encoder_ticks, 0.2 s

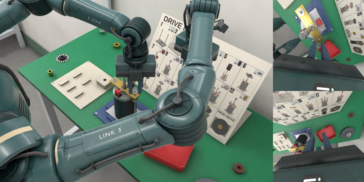R joints 109 34 -98 68 -76 99 -147, 559 -240 1045, -1 0 -100, 2 -100 0, 26. L joints 112 -12 -106 65 -61 82 118, 439 -129 984, -1 1 -100, 73 -68 -1, 17. Torso joints 347. Base. Camera 39 -546 1587, 48 49 -73, 72 -70 0
3288,2439,929,2825,1181,3170,373,26,3318,1916,841,2790,1349,2981,3396,17,347,0,0,2048

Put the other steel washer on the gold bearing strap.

3288,2440,930,2825,1181,3170,372,26,3310,1918,835,2786,1342,2973,3390,14,347,0,0,2048
